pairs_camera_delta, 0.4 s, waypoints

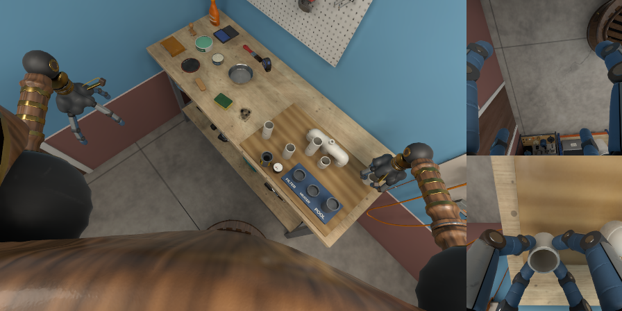R 651 104 1046, 1 39 92, 8 -92 38, 42, tips 0 -31 178, 30 0 178, 0 30 179, -31 0 178. L -564 -155 917, 0 39 92, 98 19 -8, 195, tips 0 110 179, 110 0 179, 0 -110 179, -110 0 179. Base. Camera 1092, 0 -39 -92

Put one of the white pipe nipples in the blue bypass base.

R: position x=-138 y=+9 z=-46 rotation rx=-0.2 ry=-0.2 rz=+0.0 grip=-15 thumb thumb_x=+0 thumb_y=+12 thumb_z=-5 index index_x=-16 index_y=+0 index_z=-8 middle middle_x=+0 middle_y=-18 middle_z=-8 ring ring_x=+16 ring_y=+0 ring_z=-7 | L: position x=-1 y=+0 z=+0 rotation rx=+0.1 ry=+0.0 rz=+0.0 | base forward=+0 left=+0 turn_left=+0.0
